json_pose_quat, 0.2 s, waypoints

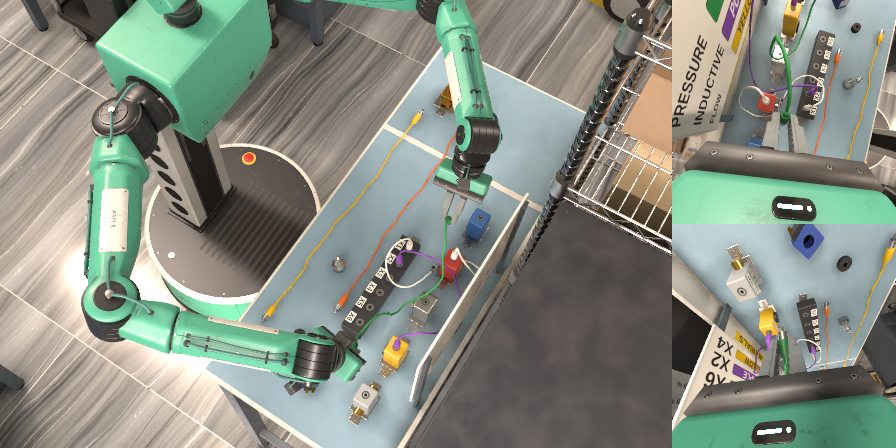R 681 -344 190, 7 45 -89, -99 14 -1, 13. L 701 29 195, 5 -47 -88, -99 -10 -1, 13. Base. Camera 953 -734 1759, -26 35 -90, 84 55 -3
{"right": {"position": [0.681, -0.344, 0.190], "rotation": [0.180, -0.636, 0.735, 0.151], "gripper": 0.013}, "left": {"position": [0.701, 0.029, 0.195], "rotation": [0.162, 0.719, -0.651, 0.183], "gripper": 0.013}, "base": [0.000, 0.000, 0.000]}

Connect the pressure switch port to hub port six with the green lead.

{"right": {"position": [0.681, -0.313, 0.186], "rotation": [0.234, -0.601, 0.741, 0.185], "gripper": 0.000}, "left": {"position": [0.707, -0.024, 0.191], "rotation": [0.199, 0.723, -0.618, 0.238], "gripper": 0.000}}
